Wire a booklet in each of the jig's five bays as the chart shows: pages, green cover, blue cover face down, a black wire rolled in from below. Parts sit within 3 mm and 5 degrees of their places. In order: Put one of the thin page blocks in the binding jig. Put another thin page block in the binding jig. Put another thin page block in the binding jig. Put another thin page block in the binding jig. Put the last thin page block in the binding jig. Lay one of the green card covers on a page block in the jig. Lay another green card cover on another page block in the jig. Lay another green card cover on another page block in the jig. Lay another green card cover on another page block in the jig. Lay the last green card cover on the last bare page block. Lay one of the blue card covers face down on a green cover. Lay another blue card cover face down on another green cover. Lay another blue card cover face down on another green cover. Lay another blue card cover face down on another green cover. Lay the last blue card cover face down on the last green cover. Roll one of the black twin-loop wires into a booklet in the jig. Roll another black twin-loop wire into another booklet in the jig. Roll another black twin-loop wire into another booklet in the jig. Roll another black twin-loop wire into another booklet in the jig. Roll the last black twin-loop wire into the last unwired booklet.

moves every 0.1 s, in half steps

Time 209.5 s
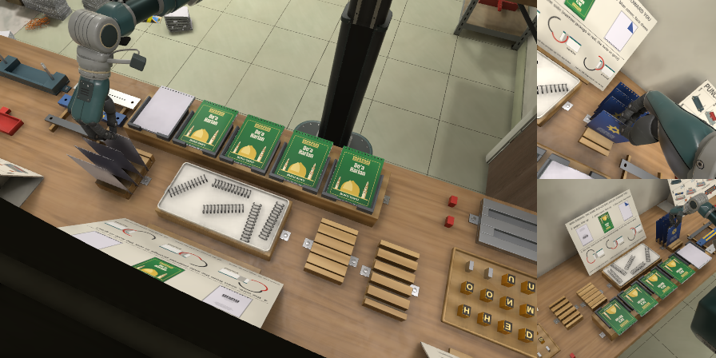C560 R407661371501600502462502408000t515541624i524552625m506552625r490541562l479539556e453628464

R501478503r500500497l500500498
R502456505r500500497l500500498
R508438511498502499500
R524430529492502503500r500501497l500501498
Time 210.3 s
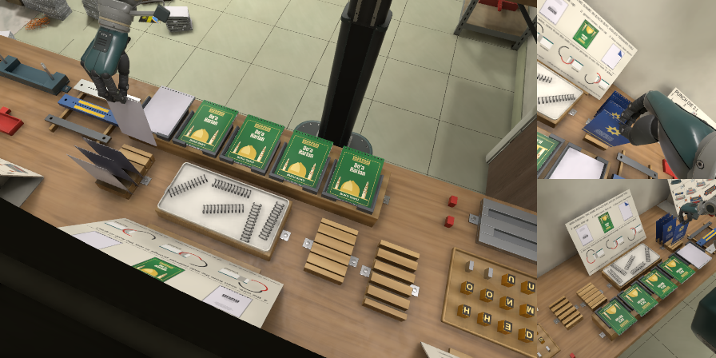C560 R418644385493598482462480410000t515541624i524552625m506552625r490542557l478541552e454629485

R568506566464500514500e581562608
R573514566460500514500e610568604
R580522569457500515500e641568603
R589528574454500518500e664552607
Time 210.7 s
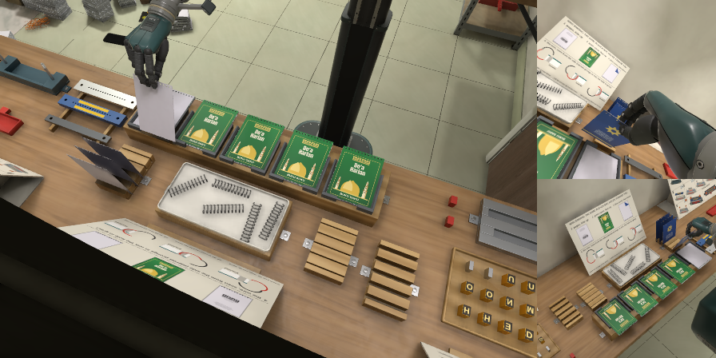C560 R433647398482587453467450420000t515541624i524552625m506552625r490542557l478541552e477643508

R587530568454500518500e654520605
R574526558458500518500
R565526549462500515500
R562532543463502513500
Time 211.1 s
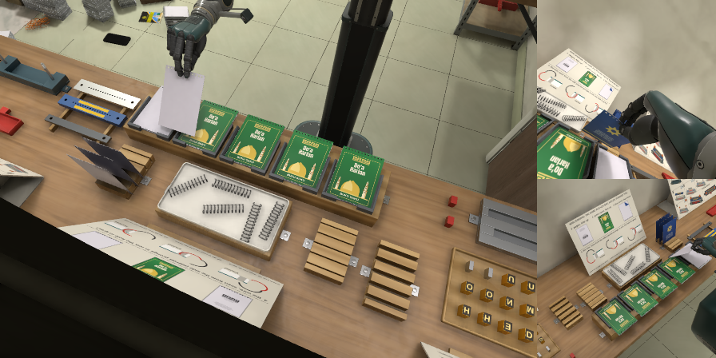C560 R449652410472565430475424440000t515541624i524552625m506552625r490542557l478541552e502640530

R559536539464502514500e475418566
R562534536464500514500e490454535
R567538532460498514500e514496509
R567550527456498517500e521524488
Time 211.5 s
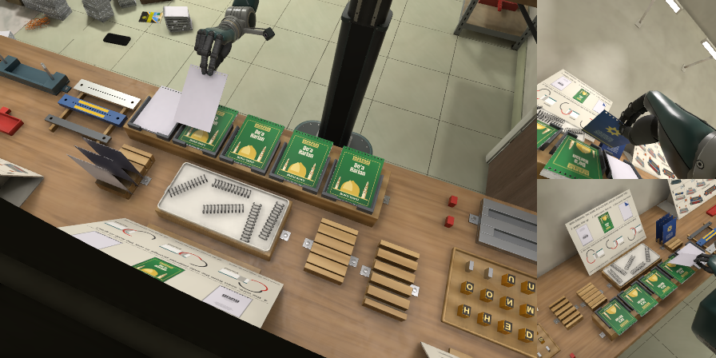C560 R462659417466540415484408464000t515541624i524552625m506552625r490542557l478541552e502630539

R553548519464498514500e514534476
R532538507479498508500e505530476
R512524497489500504500e499520484
R504510495e497508492
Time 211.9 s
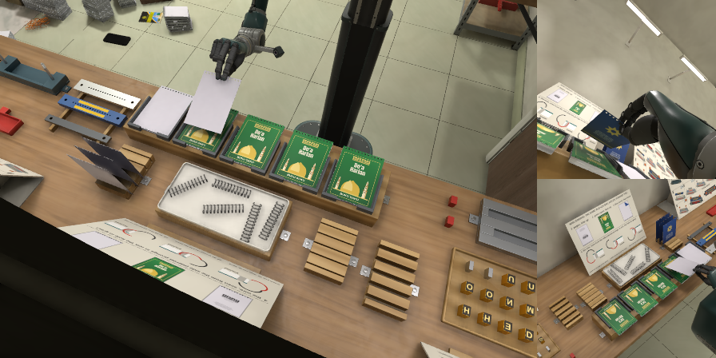C560 R468665419464524410489403478000t515541624i524552625m506552625r490542557l478541552e504636535

Re496500498
hold
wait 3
R499500497
R497500496
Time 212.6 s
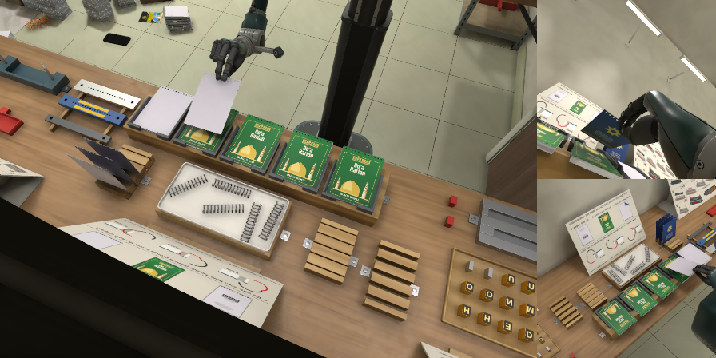C560 R467665419464525410489403478000t515541624i524552625m506552625r490542557l478541552e504636535

hold
Rt500510496m500494497r500501499l500501499
R503500499
R503504499499500502500
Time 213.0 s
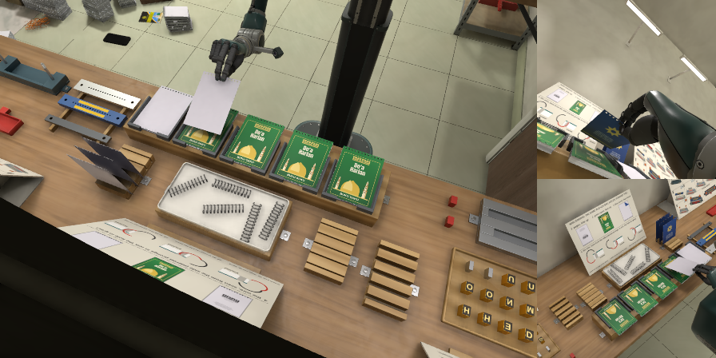C560 R467665419464525410489403478000t515541624i524552625m507552625r490543556l478542551e504636535

R502512496494500504500
R501522494488500506500
R500538491481502511500
R499552488475502515500
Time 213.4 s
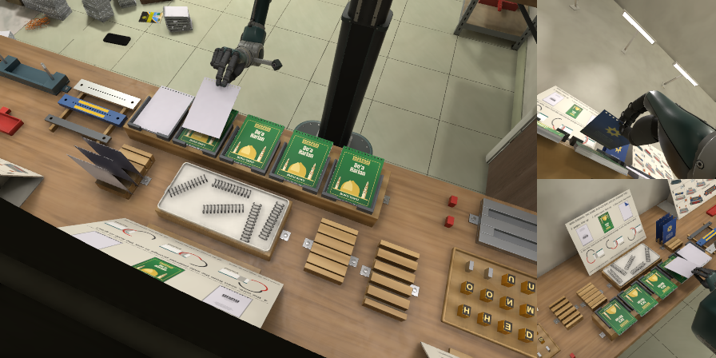C560 R467670418463515408494401486000t515541624i524552625m507552625r490543556l478542551e504642529

R500560487471502515500
R500558487473500514500
R501548489481500511500
R501538494488500507500
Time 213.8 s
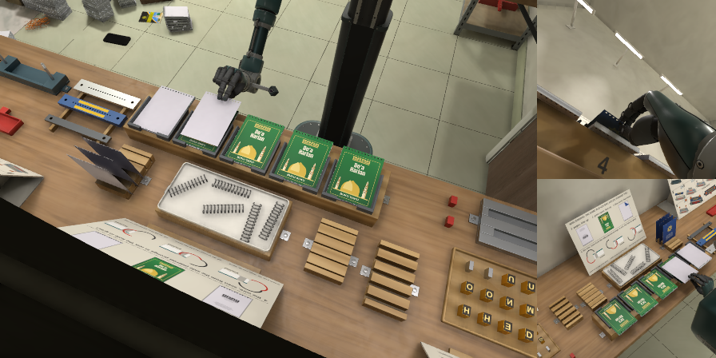C560 R466682416461492408505400507000t515541624i524552625m507552625r490543556l478542551e504654512

R504526497494500504500
R503516499497500501500t500507498i499497499m499496498
R503510499500500500500t500501500i500499499m500498499
Rt500498501i500500499m500500499
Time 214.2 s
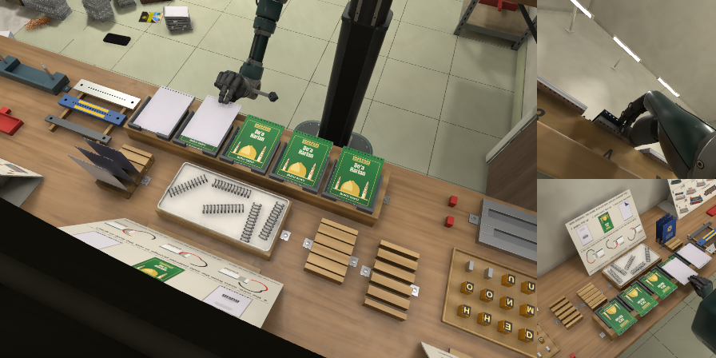C560 R467685416462489408506401510000t515541624i524553625m507552625r490543556l478542551e505656507

Rt500498500i500501500m500501500
Rt500497500i500501500m500502500
Rt500496500i500502500m500502500
R499500497t500494501i500504500m500504500
Rt500493501i500503500m500503500
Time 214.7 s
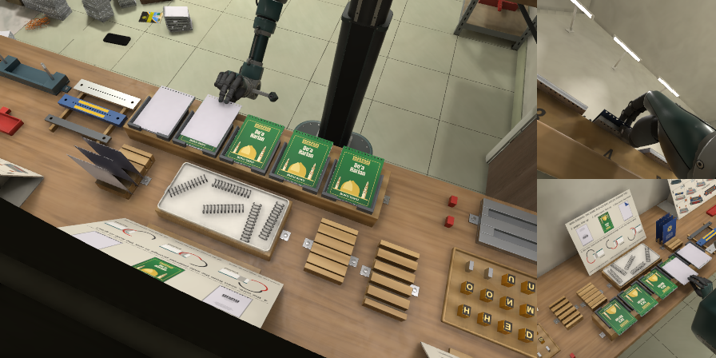C560 R467685416462489408506401509001t515540623i524556625m507556625r490543556l478542551e505656507

Rt500492501
hold
R500500500t500499500m500502500r500499504l501498503
R503500508t500502500
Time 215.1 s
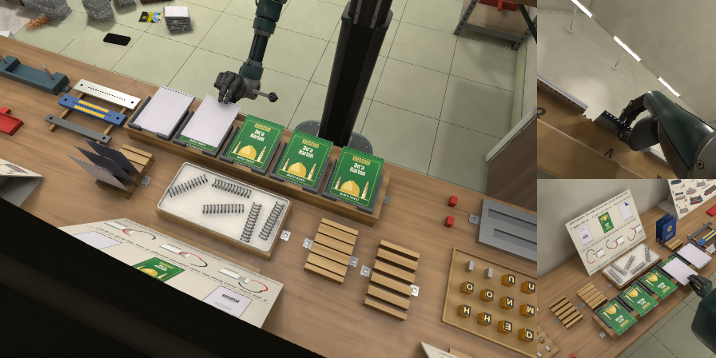C560 R466685416462489408506401509011t515532624i524558625m507558625r490543556l478542551e504656507

R508498515503500499500m500502500r500498502
R511496523508500497500i500501500r500498503l501499502
R509494522517500493500m499501500r500498503l501498503
R505488513534500485500t500499501r500499503
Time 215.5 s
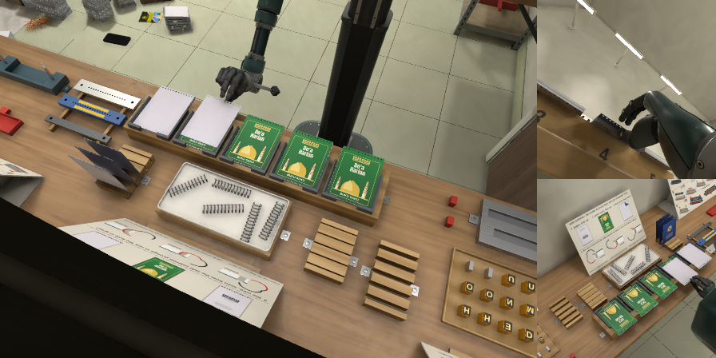C560 R468685420462496408503400503010t515535624i524559625m507560625r490540561l479539555e506653514

R499482502548500479500i500501501r500500502l500499502
R495478496556500476500r500500502l500500502
R496480489556500476500r500500502
R494484480548500479500r500500502
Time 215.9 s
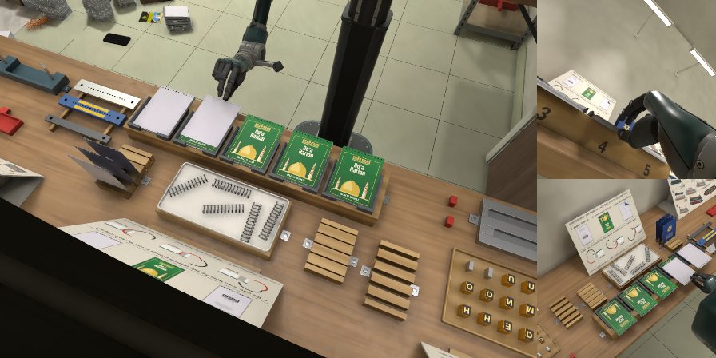C560 R467683419465538414486407465012t515534625i524560626m506560625r490540564l479538558e505639532

R491488473539500483500r500500502l500500501
R490492471525500490500l500500501
R492498474513500495500
R494500480505500498500l501501501
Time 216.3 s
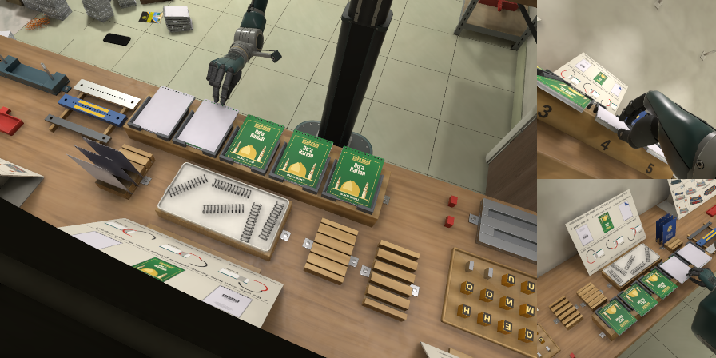C560 R465682414469557424478418447012t515533625i524560626m506560625r490540565l478538559e506638534

R497500488
hold
Rt501502499
hold
hold
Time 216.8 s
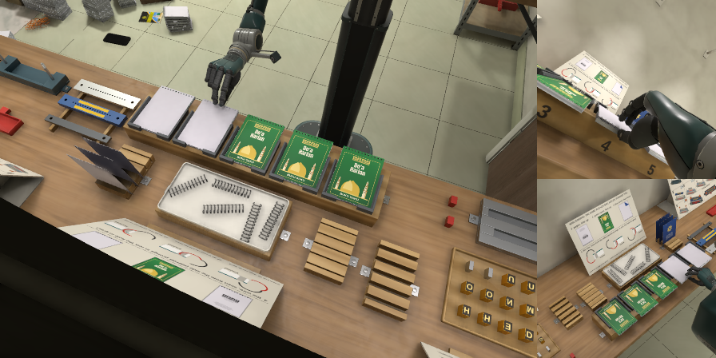C560 R465682413469558425478419446013t514532625i524560626m506560625r490540566l479539559e506639533

R501498498t501503499
R503496504
R504486511500500500500t501503499
R504472515503500499500t500501500i500499500
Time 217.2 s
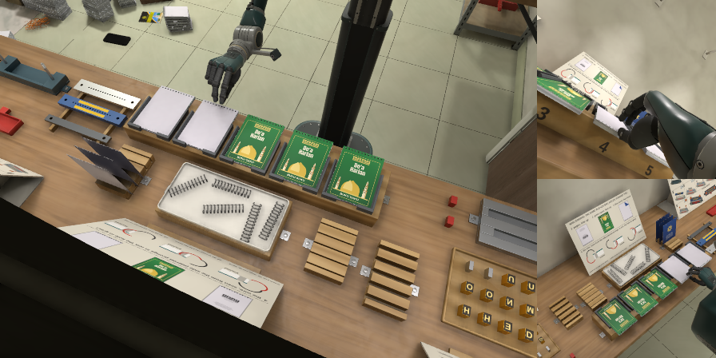C560 R465680415469558425478419446010t515535624i524560626m506560625r490540566l479539559e506637534

R489444510511500496500m500499500
R470420497519500493500
R452416475527500491500
R438422459532500489500
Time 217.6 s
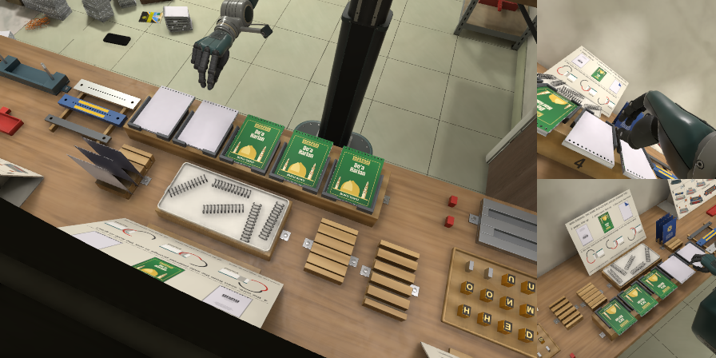C560 R458664413473571435473429434010t515535624i524559626m506559625r490540566l479539559e509636536

R424432446536500486500e450560423
R411442435538500485500e392546402
R403452425541500484500
R403462420541500484500
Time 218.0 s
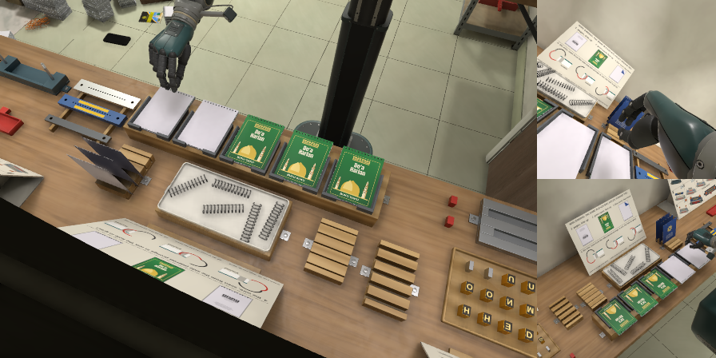C560 R438652399483589457467454418010t515535624i524559626m506559625r490540566l479539559e488645516

R408470418540500486500
R416476420537500487500
R424484424532500489500
R430494424529500490500e430452382
